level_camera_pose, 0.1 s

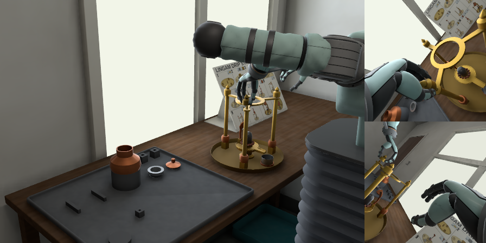R 424 457 1605, -67 71 -21, -72 -70 -7, 44, tips 12 11 105, 20 68 106, 6 67 105. L 220 437 1330, 1 100 0, 58 0 -81, 19, tips 12 -24 104, 20 -55 105, 5 -56 105. Base. Camera 698, 0 36 93, 100 0 0
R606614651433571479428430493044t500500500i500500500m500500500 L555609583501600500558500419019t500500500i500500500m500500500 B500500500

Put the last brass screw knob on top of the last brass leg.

L555610582501600500558500419004t501488497i499505499m500506498
